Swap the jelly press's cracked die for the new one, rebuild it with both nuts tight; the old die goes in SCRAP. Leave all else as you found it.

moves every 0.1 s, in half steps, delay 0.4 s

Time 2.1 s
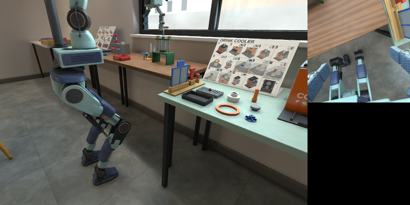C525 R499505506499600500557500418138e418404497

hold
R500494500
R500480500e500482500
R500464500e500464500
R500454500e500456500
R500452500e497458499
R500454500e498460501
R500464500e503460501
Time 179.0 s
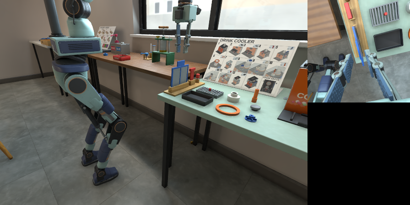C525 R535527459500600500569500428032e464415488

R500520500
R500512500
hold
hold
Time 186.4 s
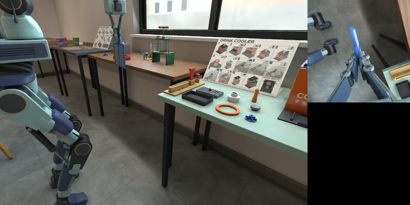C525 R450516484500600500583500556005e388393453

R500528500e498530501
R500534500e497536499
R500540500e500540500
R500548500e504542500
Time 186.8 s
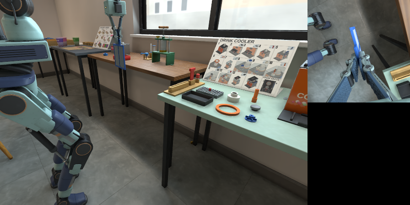C525 R450518484500600500583500556005e388394453

R500552500e507544502
R500546500e503542501
R500542500e500540500
R500540500e500540500
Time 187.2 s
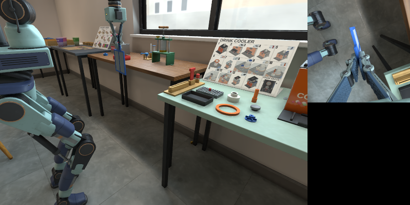C525 R450526484500600500583500556005e388401453

R500538500e497540499
R500538500e497540499
R500540500e500540500
R500540500e500540500
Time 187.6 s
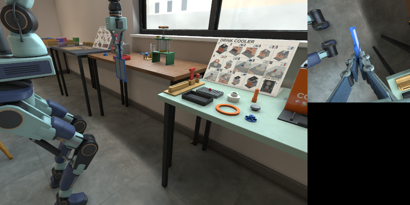C525 R450536484500600500583500556005e389411453

R500538500e497540499
R500540500e498540501
R500540500e500540500
R500540500e500540500
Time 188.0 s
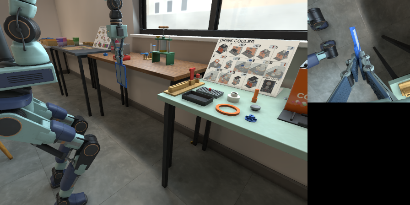C525 R450545484500600500583500556005e389420453

R500538500e497540499
R500542500e500542500
R500540500e500540500
R500540500e500540500
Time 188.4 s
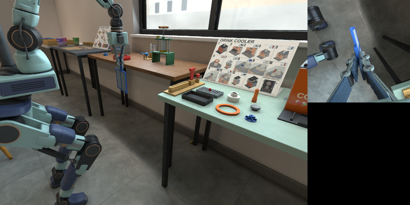C525 R450554484500600500583500556005e389428453

R500540500e500540500
R500540500e500540500
R500538500e497538499
R500540500e500540500
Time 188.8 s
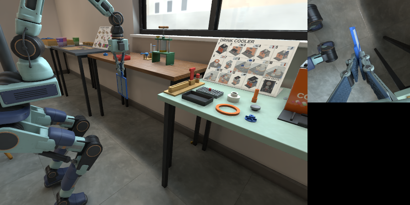C525 R450563484500600500583500556005e389437453

R500538500e497540499
R500540500e497542499
R500542500e500542500
R500544500e500542500
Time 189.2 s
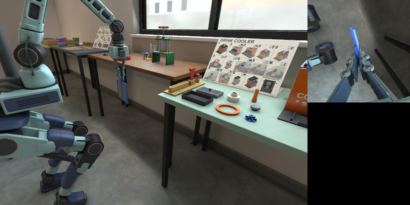C525 R450572484500600500583500556005e389446453

R500542500e500542500
R500540500e497540499
R500540500e500540500
R500540500e500540500
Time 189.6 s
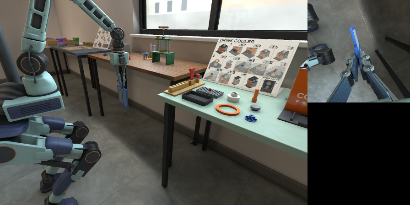C525 R450581484500600500583500556005e388455453

R500540500e500540500
R500538500e497540499
R500534500e495540498
R500526500e492536496
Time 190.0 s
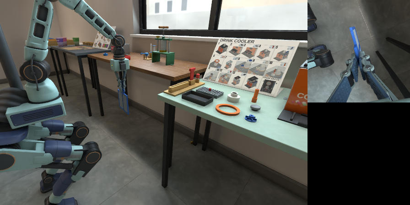C525 R450590484500600500583500556005e388464453

R500518500e495524498
R500512500e500514500
hold
hold
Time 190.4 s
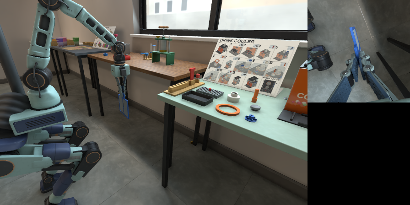C525 R450598484500600500583500556005e388473453

R501506502
R506536511
R512568521
R517590530
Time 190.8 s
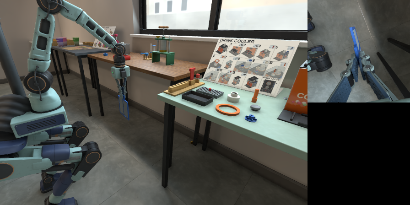C525 R450599484500600500583500556005e387477452

R521600535501500497500
R521604535504500494500
R521602533507500491500
R524604536510500486500
